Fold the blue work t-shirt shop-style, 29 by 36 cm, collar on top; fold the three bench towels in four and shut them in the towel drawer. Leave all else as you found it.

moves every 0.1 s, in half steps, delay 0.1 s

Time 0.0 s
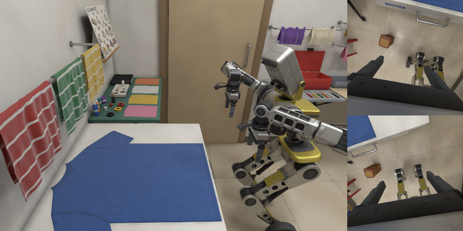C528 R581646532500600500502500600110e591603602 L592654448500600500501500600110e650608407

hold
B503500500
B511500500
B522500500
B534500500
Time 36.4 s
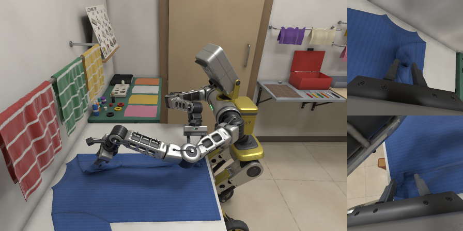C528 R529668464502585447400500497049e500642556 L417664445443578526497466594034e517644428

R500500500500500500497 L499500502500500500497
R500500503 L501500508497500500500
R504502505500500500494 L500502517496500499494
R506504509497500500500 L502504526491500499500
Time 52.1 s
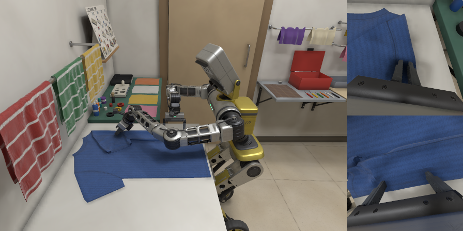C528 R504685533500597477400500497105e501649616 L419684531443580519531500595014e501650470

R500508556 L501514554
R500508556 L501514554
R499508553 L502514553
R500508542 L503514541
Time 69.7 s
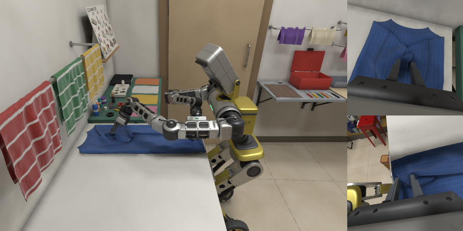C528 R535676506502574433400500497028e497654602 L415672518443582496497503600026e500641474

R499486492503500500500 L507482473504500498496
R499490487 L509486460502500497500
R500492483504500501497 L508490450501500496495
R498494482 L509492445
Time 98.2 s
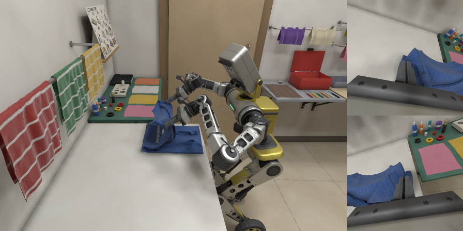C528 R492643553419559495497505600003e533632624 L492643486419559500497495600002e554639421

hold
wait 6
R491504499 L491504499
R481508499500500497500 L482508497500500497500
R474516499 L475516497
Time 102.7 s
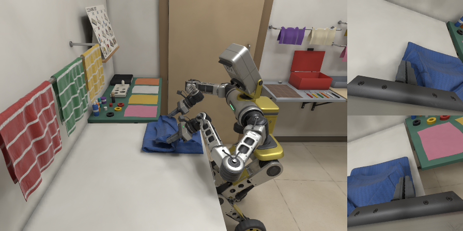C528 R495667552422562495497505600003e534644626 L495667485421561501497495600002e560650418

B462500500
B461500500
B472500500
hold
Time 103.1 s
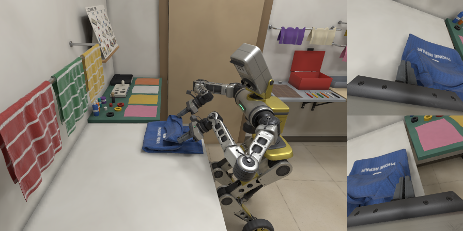C528 R511666553421561494497505600003e548644627 L511666486421561501497495600002e574650419

hold
hold
hold
hold
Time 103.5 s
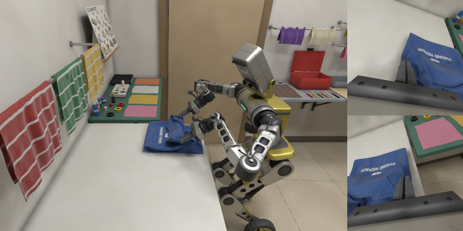C528 R511667553421562494497505600003e551644627 L511667486421561501497495600002e576650419

hold
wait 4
R500504500 L500504500
R501508498500500503500 L501508498500500503500
R502512497501500506500 L502512497499500504500
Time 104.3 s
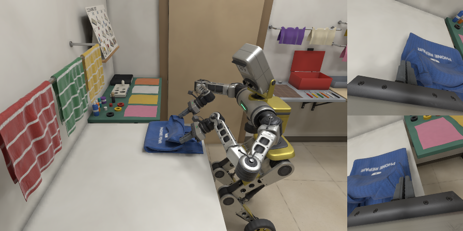C528 R512667553421561495497505600003e551645627 L512667486421561501497494600002e577650418

R502514497500500507500 L502516497500500507500
R502518497500500507500 L501518498500500507500
R502518497500500507500 L501518498500500507500
R502518497500500507500 L502518497500500507500
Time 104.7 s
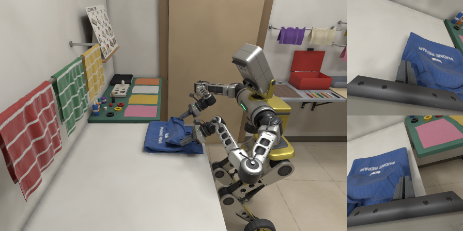C528 R512671552418557494497505600003e551647627 L512670485418557501497495600002e579652418

R502516497500500507500 L502516497500500507500
R502514497499500504500 L501512498
R501510498499500504500 L501510498498500503500
hold
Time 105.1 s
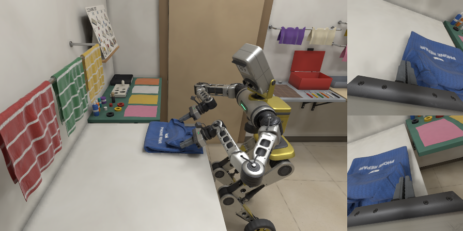C528 R512674552416553494497505600003e551650626 L512674485416554500497495600002e581655417

L500502500
hold
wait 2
R499500504500502500510 L501500496502500501510
R499500512501502498526 L501500488502498501527
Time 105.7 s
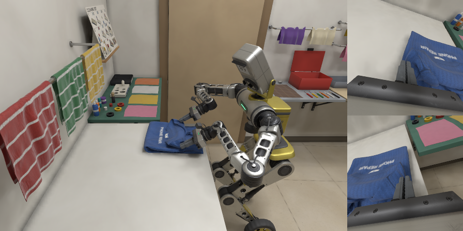C528 R512674552415553494496505600003e551650626 L512674485415553500497495600002e581655417

R500500514 L502500484501498498500
R501496516502500497503 L503496485499500494503
R506484512504500491500 L507484490496500492500
R509472509506500487503 L510472492494500488503
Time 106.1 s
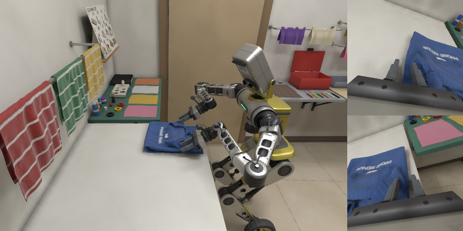C528 R512674555416554495497504600032e552650629 L513674482416554500496495600032e584654415

R508468503507500483500e491468496 L508468496494500484500
R503468500507500480503e489464492 L503468500496500478503
R492468494503500475500 L493470507498500474500e463470518
R481470489502500470503 L482474515499500470504
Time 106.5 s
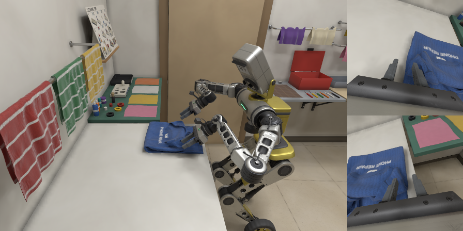C528 R514667556423564498497500600038e551643628 L514667481423564498496499600038e580649416

R472472480501500467500 L472476522500500468500
R466476476501500467504 L467480526501500467503
R461482475500500468500 L463484528501500467500
R460488477500500468500 L463488528503500468500
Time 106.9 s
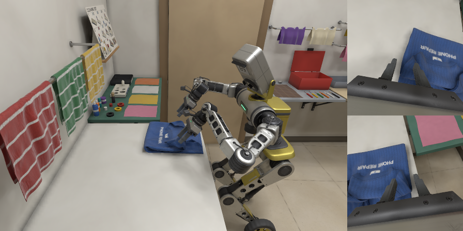C528 R508661552441580499497500600045e547638621 L509662485440580498496500600045e568643424

R460496477500500468500 L462496527502500470500
R460502477500500468503 L457502526500500468503
R455508478502500470500 L454510527500500468500
R452512478502500470500 L453514525502500470500
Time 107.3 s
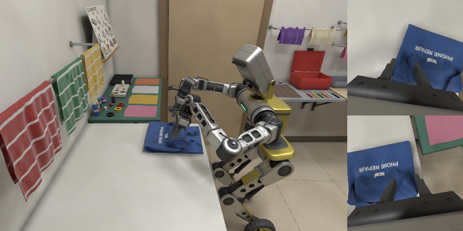C528 R500660547462593499497500600048e543635611 L500661491462592499496500600048e558639437

R453518479500500468500 L452516523502500470500
R458520483501500471500 L456518521502500470500
R466522489500500476500 L465520515501500474500
R474524492501500481503 L474522509499500480503
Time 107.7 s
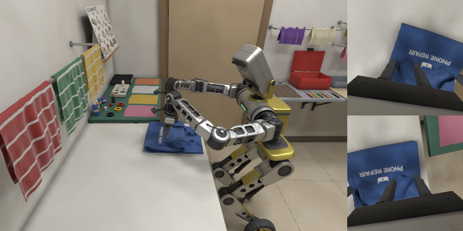C528 R490664542485599500497500600048e540633596 L490664497485599500496499600048e550636453

R480530493500500486500 L478526507500500486500
R483532496501500488500 L482530505500500490500
R488530499500502493500 L487526501500500493500
R494522498501500496500 L492520501501500496500
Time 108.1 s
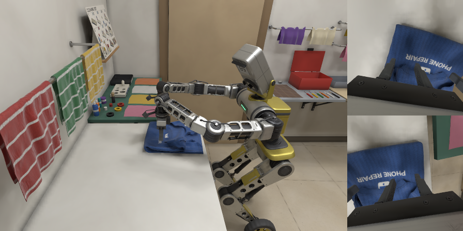C528 R485670541498600500497500600051e540633585 L486670498498600500497500600051e547635464

R498512499
L500504500
hold
hold
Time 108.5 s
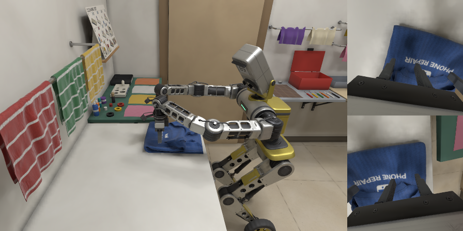C528 R485673540501600500497500600051e540634583 L485672499500600501497499600051e547636466

R500508500 L498508499
R500518500 L500516500
R500528500 L501524498
R500530500 L501526498498500499500
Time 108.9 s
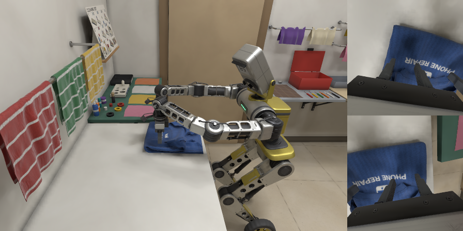C528 R485675540500600500497500600051e540635584 L485674499500600501497499600051e547637465

R500530500 L503526500
R500526500 L504524501
R501516498 L506516499
R504508498500502500497e501500508 L507508500500500500497
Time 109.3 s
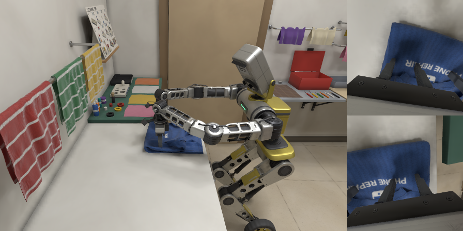C528 R485681540500600500497500600051e540639585 L485680498500600500497500600051e547641464

R512504501 L513502499
R519500501 L520500499
R529500501 L529500501e506502470
R534498500 L534498500e509504467
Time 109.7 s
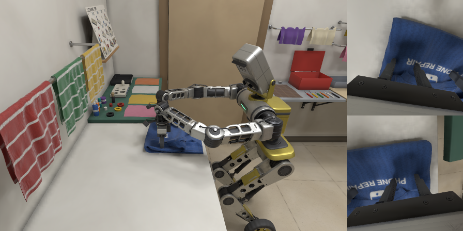C528 R487682540500600500498500600048e540640588 L488681498500600500496500600048e548642461

R536498501500500500500 L536496501e509506470
R536498501 L536498501500500500503e508500471
R536500501500500500503 L534500500e512498469
R537496499 L534498500500500500497e510496472
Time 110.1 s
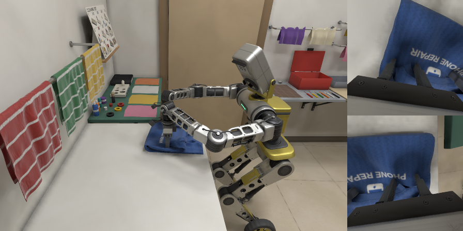C528 R495681540500600500498500600048e540642594 L496680498500600500496500600051e550643454

R537496499e503498524 L536498501e508488474
R536498501501500498497e503490524 L536498501e512490472
R536494501e504488522 L536494501e510492475
R539496500e502486521 L537496499e511498478
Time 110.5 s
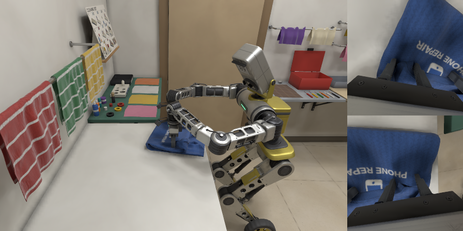C528 R502681540499600500498500600048e540641600 L503680498500600500496500600048e552641447

R542496500e504484525 L537496499e512492476
R539494500e503488520 L539496500501500498503e512480476
R532496500 L532496500
R524498500498500499503 L522496501500500500497
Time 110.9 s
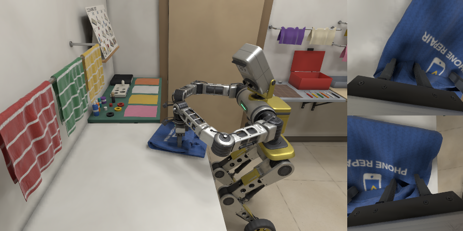C528 R511680540499600500498500600048e541639604 L512679498500600500496500600051e555639442

R514500500 L512500501
hold
R500500500501500498497
hold
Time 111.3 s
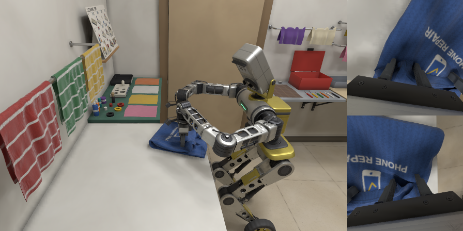C528 R514679540500600500498500600051e542639606 L515679499500600500496500600048e555638441

hold
L500500500500500500503
hold
hold
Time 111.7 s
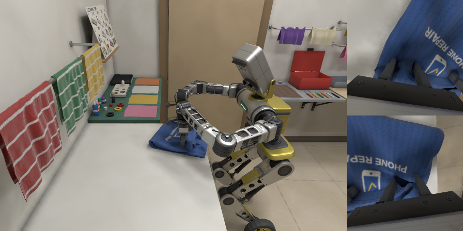C528 R514679541500600500498500600048e541639606 L515679498500600500496500600050e555638441

R500500500500500500503 L500500500500500500497
hold
R500500500500500500497
hold
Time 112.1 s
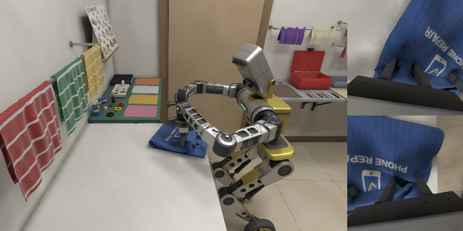C528 R514679541500600500498500600051e541639606 L515679498500600500496500600048e555638441

hold
hold
L500500500500500500503
hold
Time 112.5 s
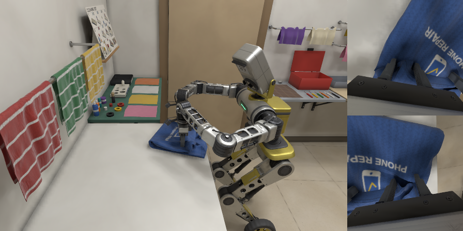C528 R514679541500600500498500600048e541639606 L515679498500600500496500600050e555638441

R500502500500500500503 L500502500500500500497
R497506500 L497506500
R492510501500498500500 L493510503
R490512503499498502497 L490514503501500498509
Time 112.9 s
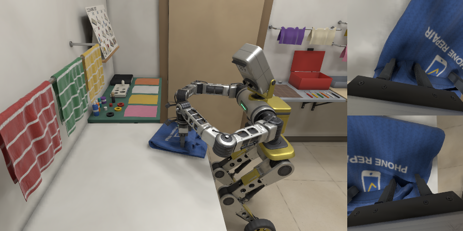C528 R514680541500600500497500600051e541639606 L514680499500600500496500600051e555638441

R492512501 L493516503
R494512501 L496516499500500500500
R498514499 L497514500
R498514499 L497514500
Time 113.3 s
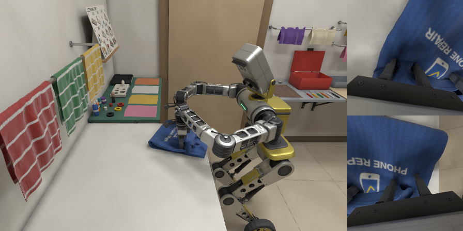C528 R512683541499600500497500600048e542641606 L513683499500600500496500600048e555640442

R497512500 L500512500
R499510502500500500503 L500512500
R499510502
hold
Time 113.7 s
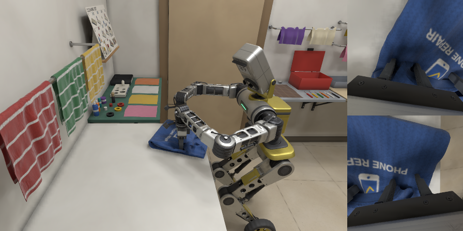C528 R512684541499600500496500600051e542641606 L513684499500600500496500600050e555641442

R500510500501500498497
hold
hold
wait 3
R493510500500498500503 L497508498498498499500
